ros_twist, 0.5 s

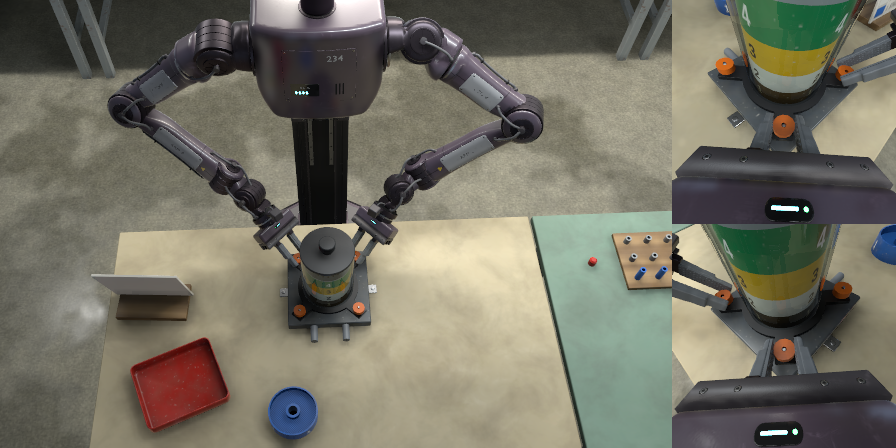R 329 -71 55, 53 56 -64, 72 -69 -1, 27. L 329 78 54, 53 -55 -65, -72 -69 0, 28. Base. Camera 1251 -11 1643, -54 2 -84, 4 100 0

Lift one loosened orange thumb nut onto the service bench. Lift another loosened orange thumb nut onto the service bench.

right_twist: {linear: {x: 0.000, y: 0.001, z: 0.008}, angular: {x: 0.00, y: 0.00, z: 0.00}}
right_gripper: {position: 0.000}
left_twist: {linear: {x: -0.001, y: -0.001, z: 0.010}, angular: {x: 0.00, y: 0.00, z: 0.00}}
left_gripper: {position: 0.000}
cmd_vel: {linear: {x: 0.000, y: 0.000}, angular: {z: 0.000}}
